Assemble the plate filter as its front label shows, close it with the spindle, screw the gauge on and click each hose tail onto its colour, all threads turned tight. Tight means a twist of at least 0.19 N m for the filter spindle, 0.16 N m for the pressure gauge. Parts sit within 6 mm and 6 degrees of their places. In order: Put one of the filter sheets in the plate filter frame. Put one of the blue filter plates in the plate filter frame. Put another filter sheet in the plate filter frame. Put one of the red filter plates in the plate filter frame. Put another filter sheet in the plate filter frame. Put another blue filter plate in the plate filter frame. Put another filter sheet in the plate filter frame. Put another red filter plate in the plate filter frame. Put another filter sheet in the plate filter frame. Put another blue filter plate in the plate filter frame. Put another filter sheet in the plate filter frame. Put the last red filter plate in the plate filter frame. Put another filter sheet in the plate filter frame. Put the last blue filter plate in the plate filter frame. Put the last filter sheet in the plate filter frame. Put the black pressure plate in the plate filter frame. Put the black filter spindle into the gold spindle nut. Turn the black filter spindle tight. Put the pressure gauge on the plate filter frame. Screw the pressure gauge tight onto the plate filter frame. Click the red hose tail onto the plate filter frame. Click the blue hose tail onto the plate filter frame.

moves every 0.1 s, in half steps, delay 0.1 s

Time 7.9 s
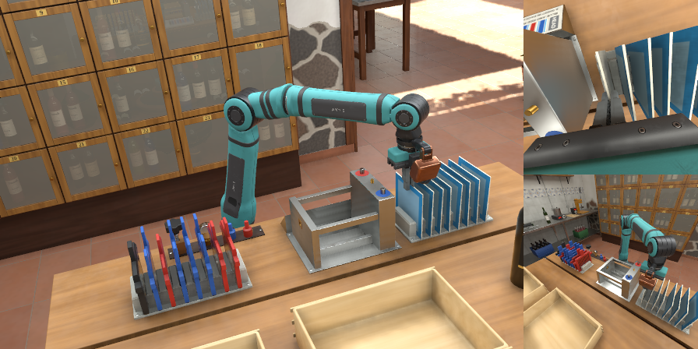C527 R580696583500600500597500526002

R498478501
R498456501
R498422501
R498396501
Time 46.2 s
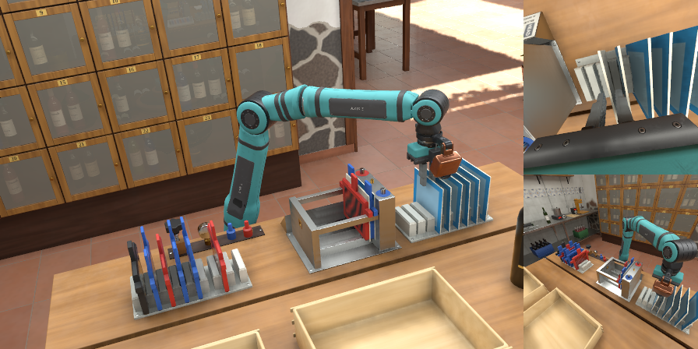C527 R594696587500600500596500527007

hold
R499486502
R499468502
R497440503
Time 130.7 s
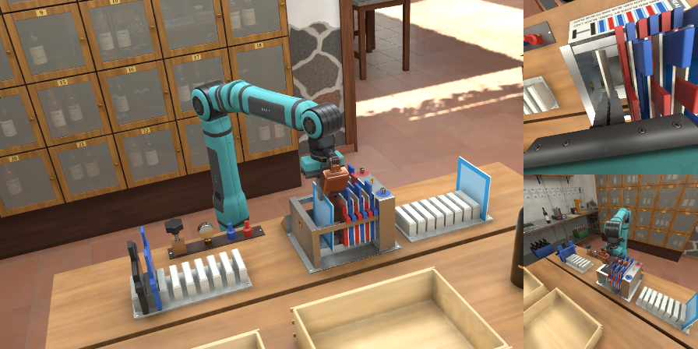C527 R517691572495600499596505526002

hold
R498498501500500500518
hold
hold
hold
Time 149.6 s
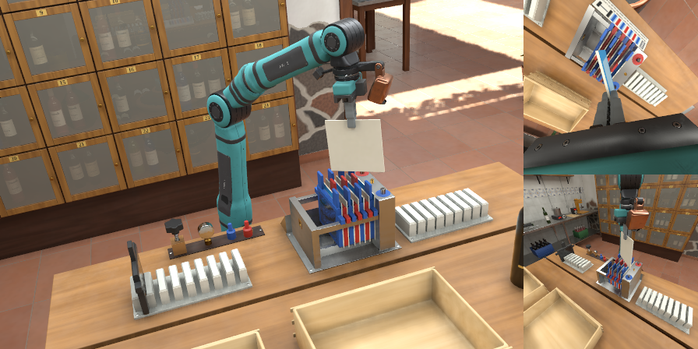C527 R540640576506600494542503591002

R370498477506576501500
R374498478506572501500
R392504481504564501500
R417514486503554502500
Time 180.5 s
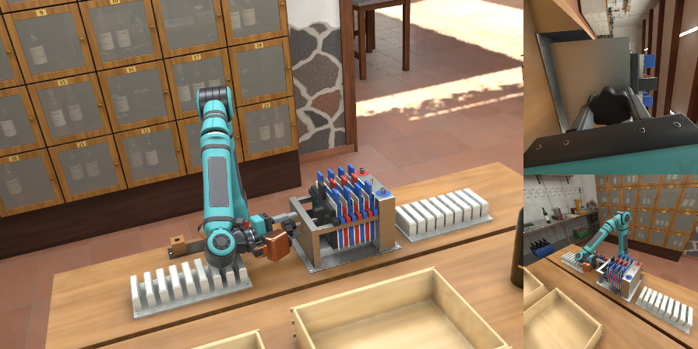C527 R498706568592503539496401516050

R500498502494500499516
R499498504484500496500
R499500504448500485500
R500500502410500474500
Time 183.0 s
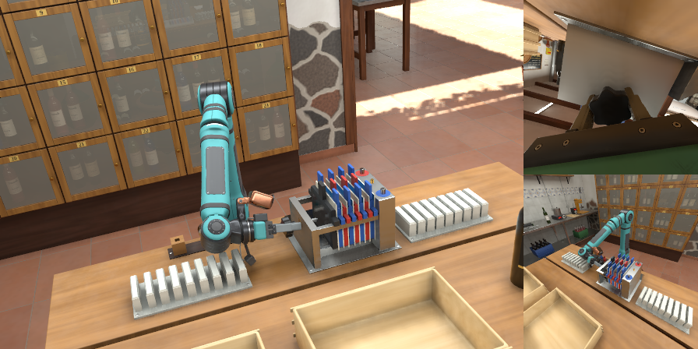C527 R498707566597512519477549584050

R500498508627500535500
R500498508629500536500
R500496506627500535500
R500496506627500535500
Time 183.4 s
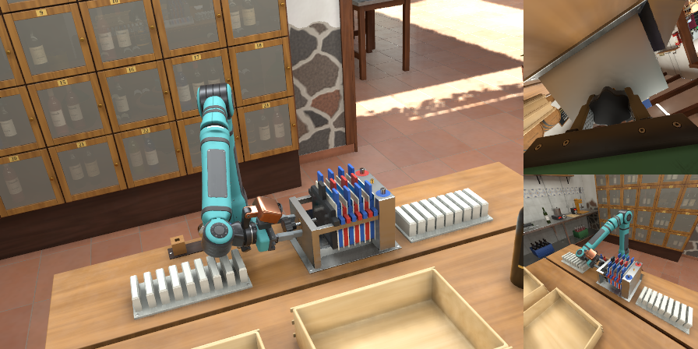C527 R498707567594513532475462589050

R500494506627500535500
R500494506621500534500
R499496504585500524500
hold
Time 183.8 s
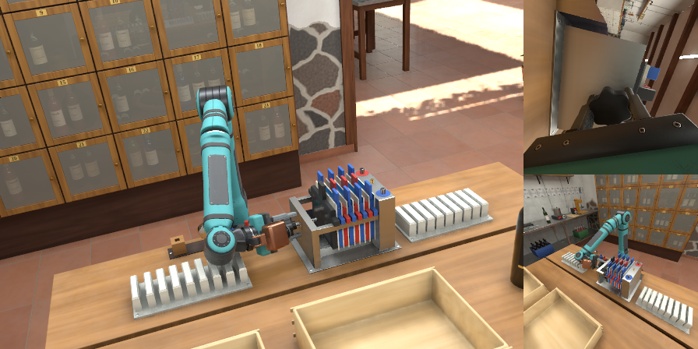C527 R498707568592506538488410543050

hold
hold
hold
R499498502496500501516
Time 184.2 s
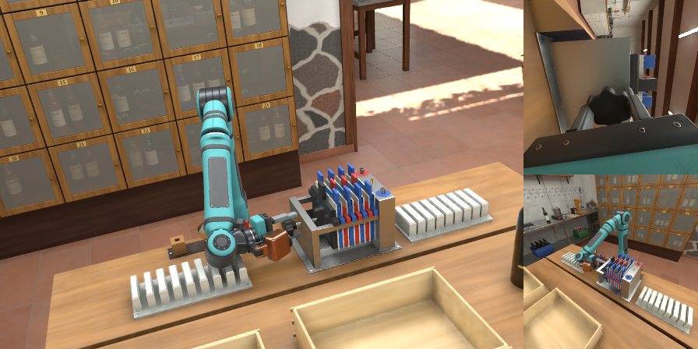C527 R498706568592502540495401516050

R498498501486500498500
R498500501448500487500
R498502501410500474500
R500502500381500466500
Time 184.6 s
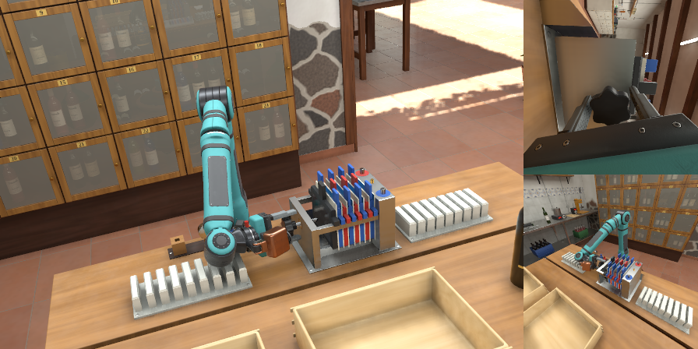C527 R497707568592505539491406533066

R501502498373500465500
R501500498373500465500
R501500498373500465500
R501498498371500464500
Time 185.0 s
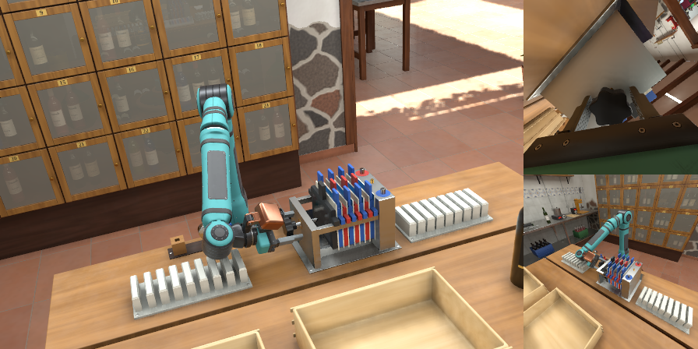C527 R498707567594513532476460588066

R501498496371500464500
R501496496371500464500
R501498498380500469500
R502498501417500479500
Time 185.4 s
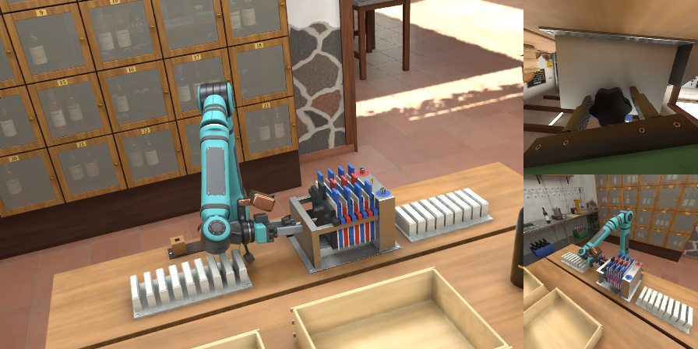C527 R498707566597512521476540588066

R502498501459500489500
R502498501488500497500
hold
hold
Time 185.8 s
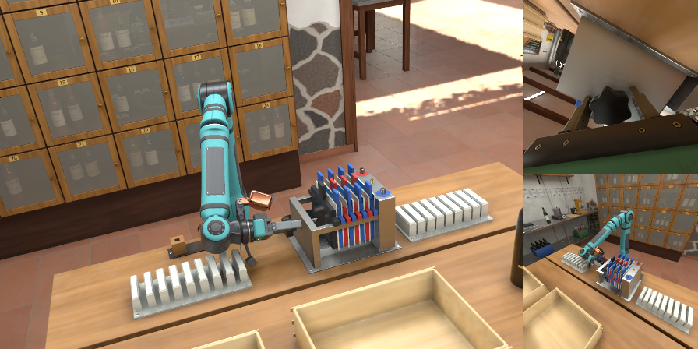C527 R498707566598511518480564574066

R499496504504500501460
R499498504515500504460
R499498504552500514460
R498500506591500525490
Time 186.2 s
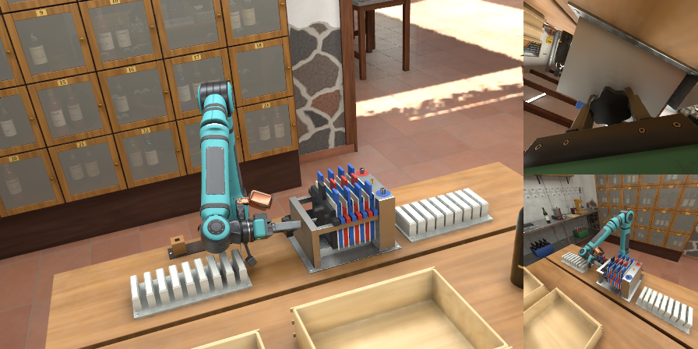C527 R498707566598511518479560577050

R498498506618500532490
R498498508627500535490
R498498508627500535500
R498496508627500535500
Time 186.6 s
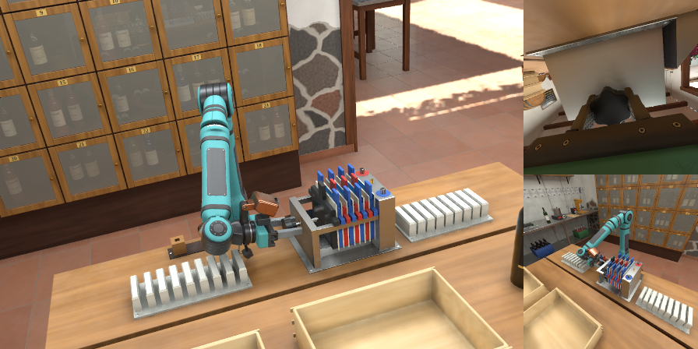C527 R498707567596514526473502596050

R498496506627500535500
R498494506627500535500
R498494506627500535500
R499494504621500534500
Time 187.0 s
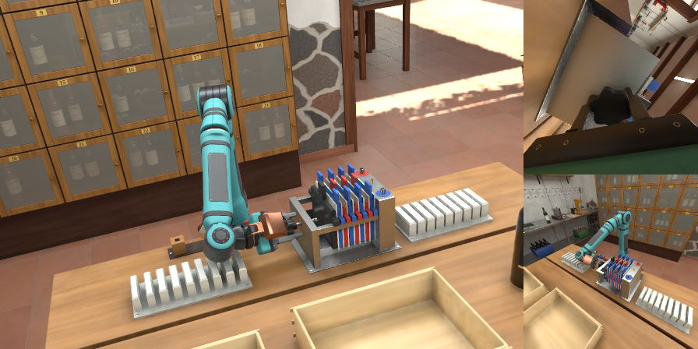C527 R498707568593509536481428567050

R499494504585500524500
hold
hold
hold
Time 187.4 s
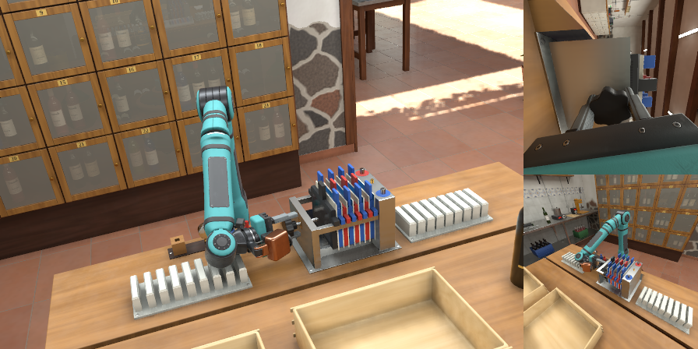C527 R498706568592502539495401516050

hold
R498498501496500501516
R498498501486500498500
R498500501449500488500
R500502500409500475500
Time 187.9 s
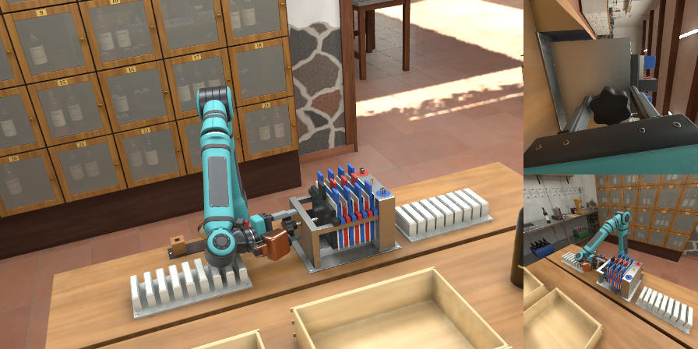C527 R498706568592503539495402519066

R500502500381500467500
R501502498373500466500
R501500498373500465500
R501500498371500465500
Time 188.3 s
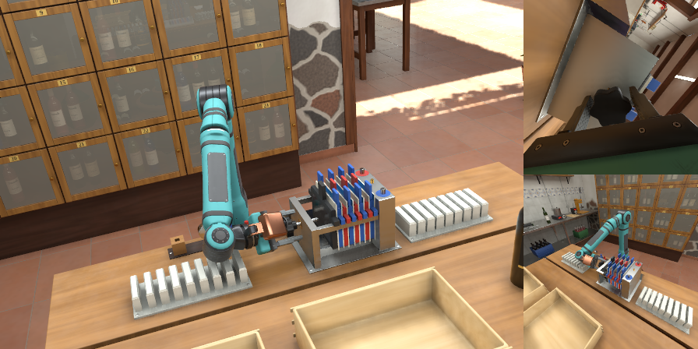C527 R498707567593510535480434572066

R501500498371500465500
R501498496371500465500
R501496496373500465500
R501496498380500468500
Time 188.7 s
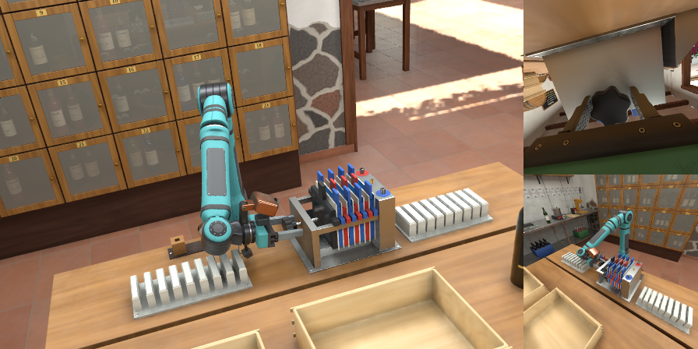C527 R498707567596514525474510596066

R500498500417500477500
R500498500458500489500
hold
hold
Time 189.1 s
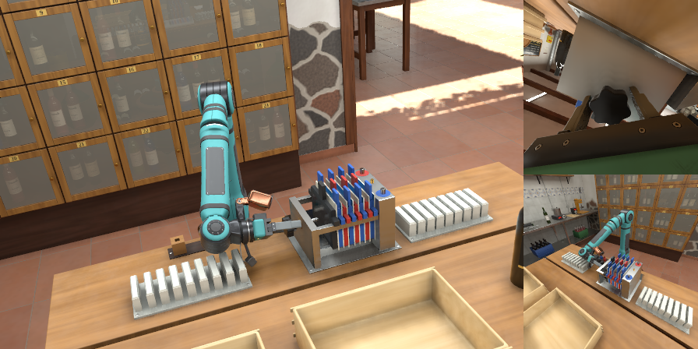C527 R498707566598510518480564574066

hold
R499498504503500503460
R501498504515500506460
R501498504552500514460
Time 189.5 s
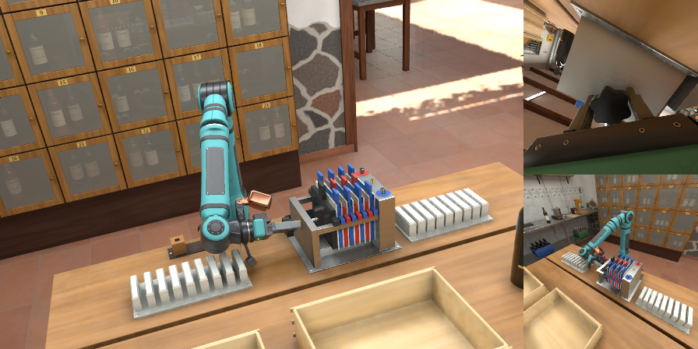C527 R498707566598511517480564574055

R500500506591500525490
R500498506618500532490
R500498508625500534490
R500498508627500535500
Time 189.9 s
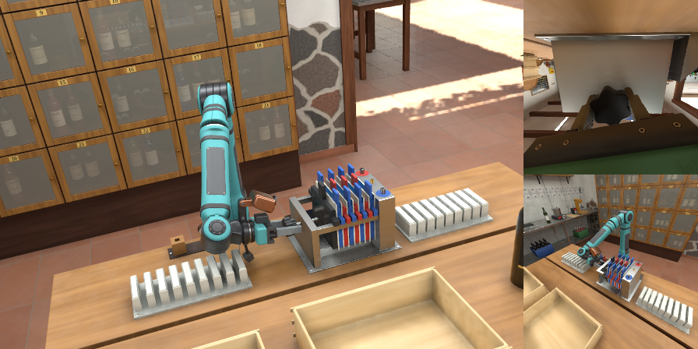C527 R498707567596514525474512596050

R500496508627500535500
R500496506629500535500
R500494506629500535500
R500494506627500535500
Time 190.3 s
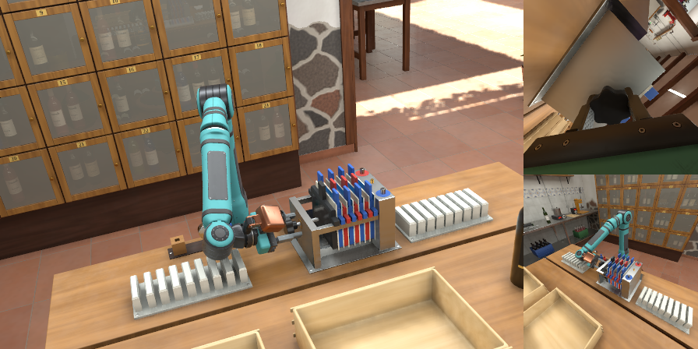C527 R498707567593511535480435573050

R501494504620500533500
R501494504583500523500
R501496504542500512500
hold
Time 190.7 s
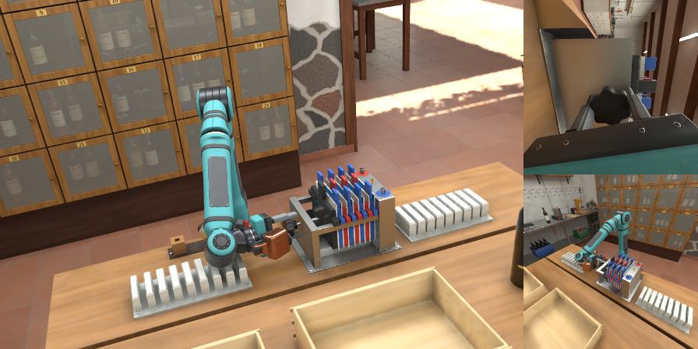C527 R498706568592502539495402518050

hold
hold
R499498502494500498516
R498498501485500496500
R498500501448500487500
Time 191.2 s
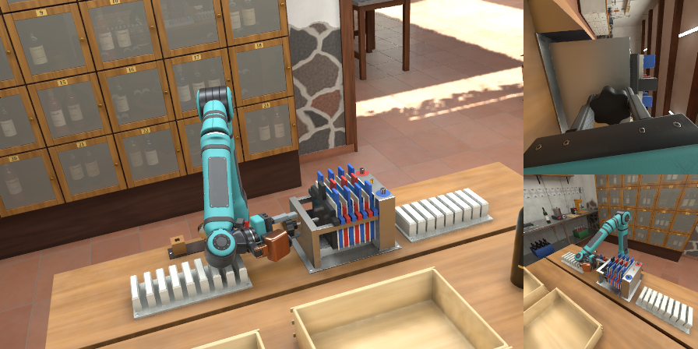C527 R498706568592502539495401516056

R500500500409500476500
R500502500380500469500
R501502498373500465500
R501502498373500465500
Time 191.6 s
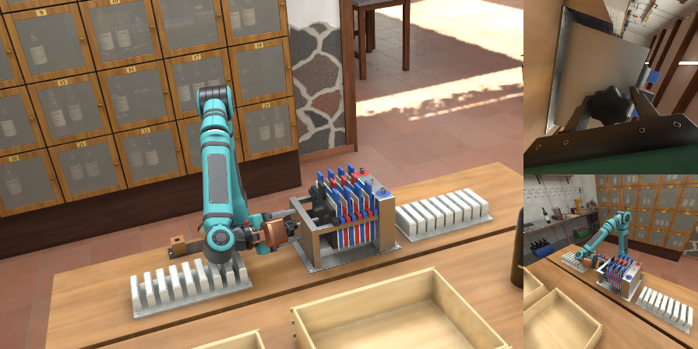C527 R498707568593508537484420558066

R501500498373500466500
R501498498371500465500
R501498496371500465500
R501496496371500465500
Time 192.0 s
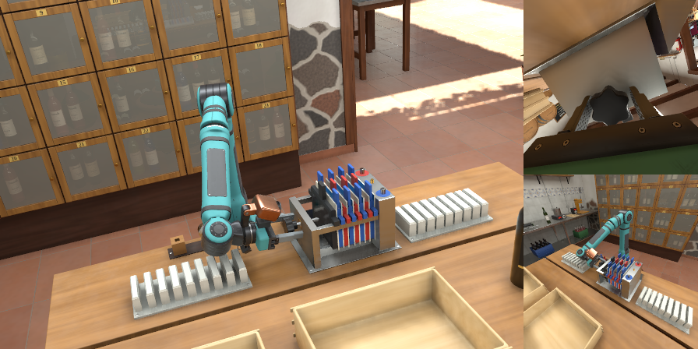C527 R498707567595514527474489596066

R501496498380500468500
R500496500417500477500
R500498500458500489500
hold
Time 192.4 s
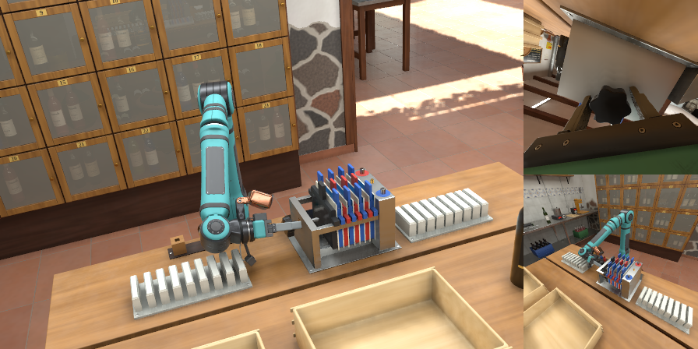C527 R498707566598511518479560577066

hold
hold
R501498504506500502460
R501498504515500504460
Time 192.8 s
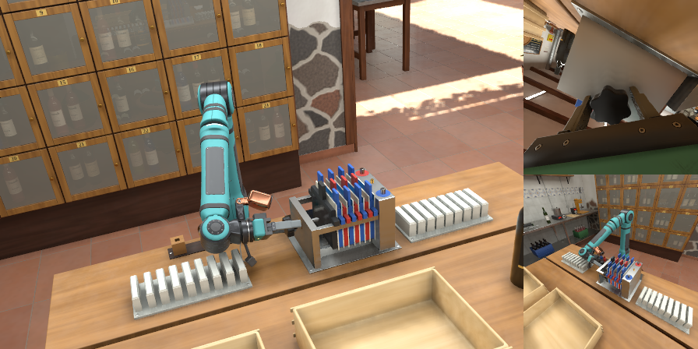C527 R498707566598511517480564574066

R501500504552500516460
R498500506590498526490
R500500506618500532490
R500498508625500534490
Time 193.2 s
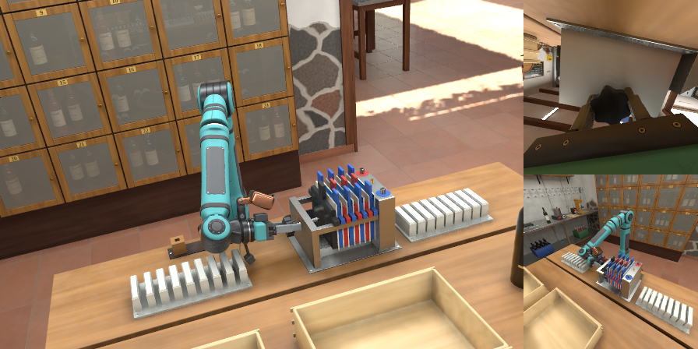C527 R498707566597513522475532592050

R500498508627500534500
R500498508627500534500
R500496506627500534500
R500496506627500534500
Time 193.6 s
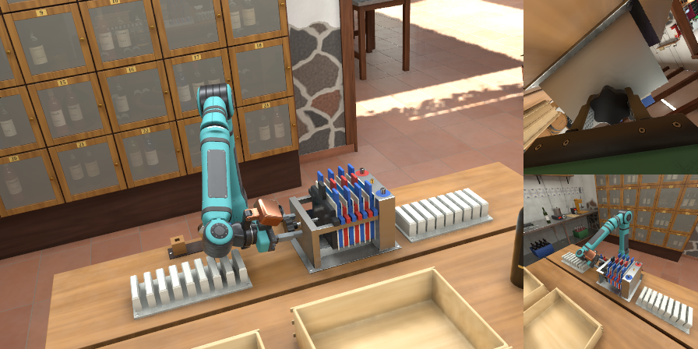C527 R498707567594513531476462589050

R500494506629500535500
R500494506622500533500
R499496504585500523500
R499496504
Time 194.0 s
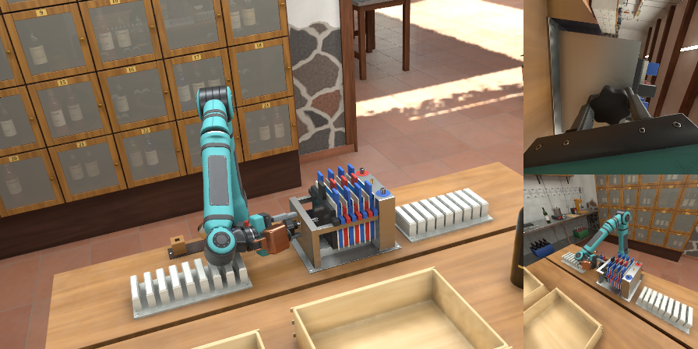C527 R498706568592504539493404526050

hold
hold
R499498504500500500500
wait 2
R499498504494500498516
R497498503485500496500
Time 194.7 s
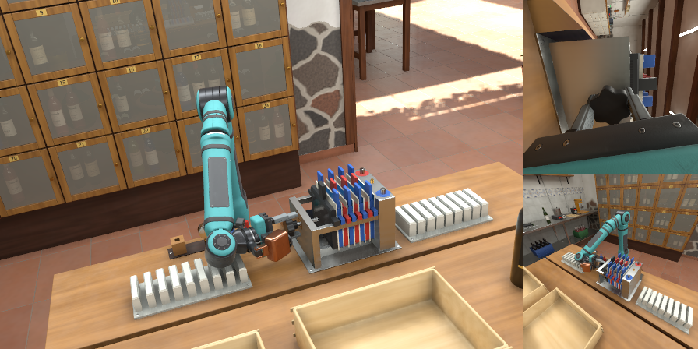C527 R498706568592502539496401516050

R498498501448500486500
R498500499409500476500
R501502498380500468500
R500502500373500465500
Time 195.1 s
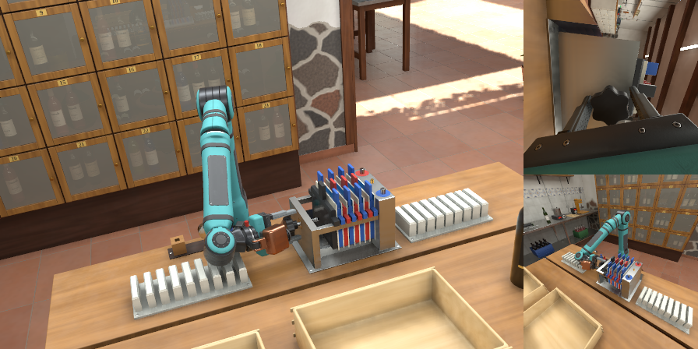C527 R497706568592506538489409541066

R501500498371500465500
R501500498371500465500
R501500498371500465500
R501500496373500465500
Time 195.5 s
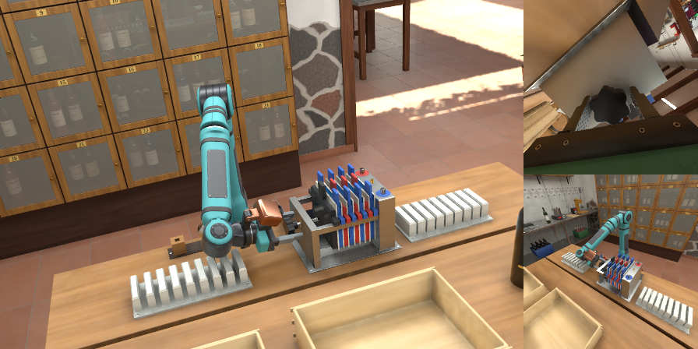C527 R498707567594513531476460588066

R501496498373500465500
R502496499380500468500
R502496501415500477500
R500498500
